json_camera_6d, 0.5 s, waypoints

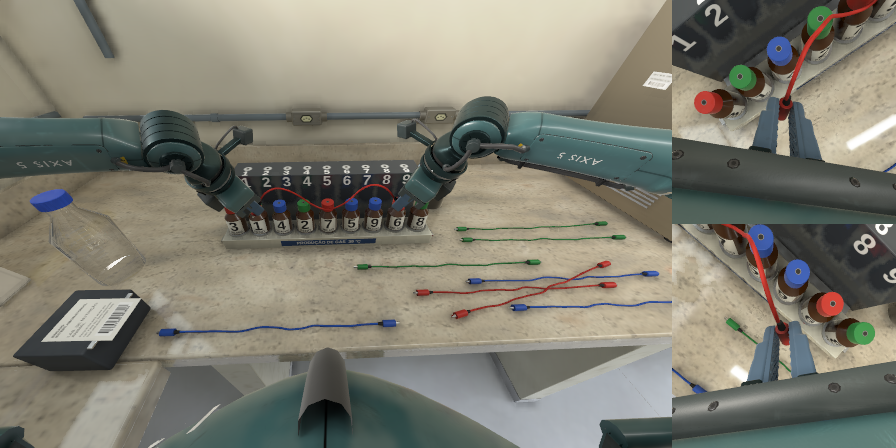R 141 -48 488, -25 39 89, 57 -69 46, 12. L -176 -37 483, 16 32 94, 72 62 -33, 12. Base. Camera 462, 0 -75 -66
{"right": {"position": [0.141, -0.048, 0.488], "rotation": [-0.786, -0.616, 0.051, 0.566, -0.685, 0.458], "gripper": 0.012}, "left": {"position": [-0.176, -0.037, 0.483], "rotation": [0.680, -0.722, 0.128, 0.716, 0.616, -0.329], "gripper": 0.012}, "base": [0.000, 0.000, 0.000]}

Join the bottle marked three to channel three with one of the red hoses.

{"right": {"position": [-0.035, -0.095, 0.477], "rotation": [-0.352, -0.910, -0.219, 0.819, -0.413, 0.398], "gripper": 0.000}, "left": {"position": [-0.279, -0.069, 0.473], "rotation": [0.222, -0.960, -0.173, 0.935, 0.260, -0.241], "gripper": 0.000}, "base": [0.000, 0.000, 0.000]}
